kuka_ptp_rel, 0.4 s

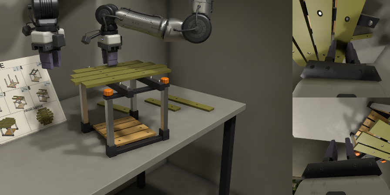R joints 58 8 -86 69 60 -78 -45, 531 10 1060, 1 0 -100, -95 -30 -1, 24. L joints 5 7 -59 106 8 -104 -136, 253 -27 1010, 0 1 -100, -28 -96 -1, 28. Torso joints 652. Base. Camera 1087 901 1317, -70 -63 -35, -66 75 -1

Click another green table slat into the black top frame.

R: PTP_REL {A1 0.05, A2 0.05, A3 0.02, A4 0.12, A5 0.03, A6 -0.08, A7 0.04}
L: PTP_REL {A1 -0.35, A2 -0.46, A3 0.69, A4 -0.75, A5 -0.53, A6 0.44, A7 -0.86}
L: GRIP(24.2)
